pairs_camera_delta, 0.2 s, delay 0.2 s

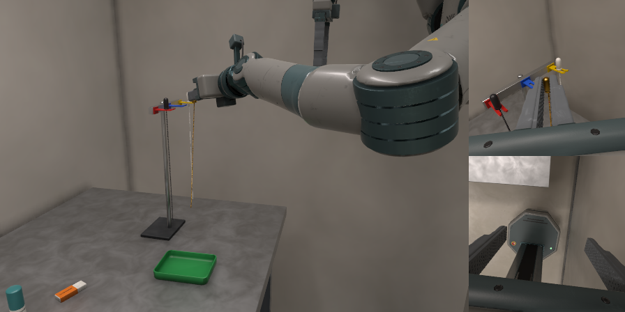R 258 -282 1045, 1 96 27, 33 -26 91, 128. L -100 -155 896, -54 1 84, 83 -16 54, 11. Camera 491, 0 -96 -27

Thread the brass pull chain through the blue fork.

R: position x=+0 y=+0 z=+0 rotation rx=+0.0 ry=+0.0 rz=+0.1 | L: position x=+0 y=+0 z=+0 rotation rx=+0.0 ry=-0.1 rz=+0.0 grip=-3
